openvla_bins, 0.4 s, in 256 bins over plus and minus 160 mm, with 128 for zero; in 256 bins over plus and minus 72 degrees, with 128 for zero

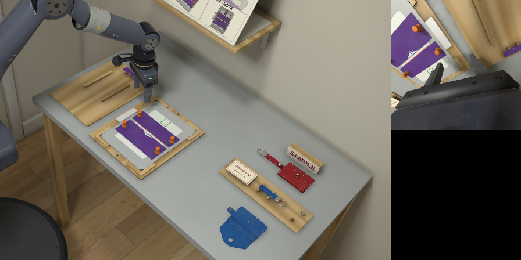R -175 -125 1665, -12 68 72, -49 -67 55, 66. Base. Camera 1212, 13 -68 -73

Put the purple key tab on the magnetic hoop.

104 72 178 131 115 114 153 128 128 128
